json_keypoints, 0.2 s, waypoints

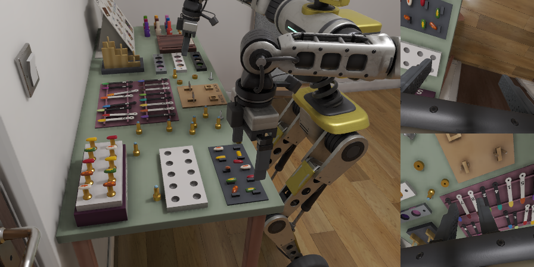R 381 -298 168, 19 -4 -98, 20 98 0, 30. L 405 409 227, 0 0 -100, 0 100 0, 110. Base. Camera 627 886 636, -21 -79 -57, -97 25 1
{"right": {"points": [358.0, -293.2, 285.8, 376.3, -322.3, 168.1, 386.1, -273.4, 168.1]}, "left": {"points": [405.4, 408.9, 346.5, 405.3, 473.8, 226.5, 405.5, 343.8, 226.6]}, "base": [0.0, 0.0, 0.000]}

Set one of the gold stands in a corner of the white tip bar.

{"right": {"points": [370.8, -383.8, 237.2, 389.2, -413.5, 119.8, 399.4, -364.7, 119.6]}, "left": {"points": [405.3, 408.8, 346.9, 405.3, 473.9, 226.9, 405.4, 343.9, 226.9]}, "base": [0.2, -0.1, 0.000]}
